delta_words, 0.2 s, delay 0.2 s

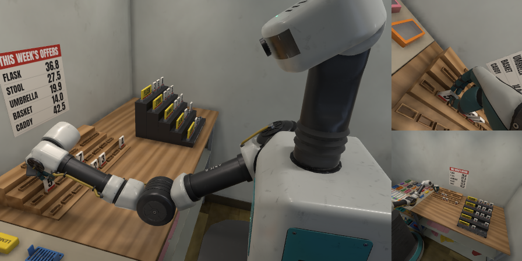R -433 530 652, 0 96 28, -97 -7 24, 11, tips 15 33 124, 24 59 126, 7 60 126, -10 40 66, -21 39 59. Base. Camera 619, 4 44 89, 100 -9 0

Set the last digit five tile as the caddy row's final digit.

R down 10 tipaway 0 close 11t500501500i499497499m500491500r500500500l501500500 B500500500
